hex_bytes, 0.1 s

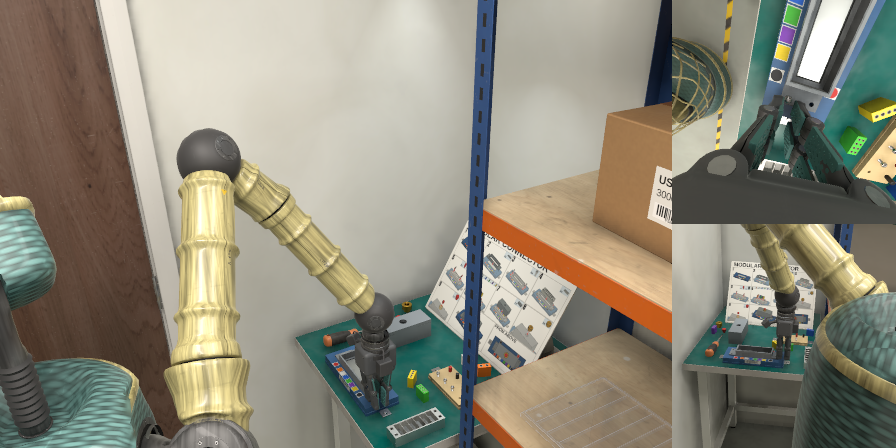R 41 962 1095, 0 100 0, 90 0 43, 13. Camera 1009, -2 43 90, 100 6 0

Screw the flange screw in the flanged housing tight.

7FE801800800800801E50
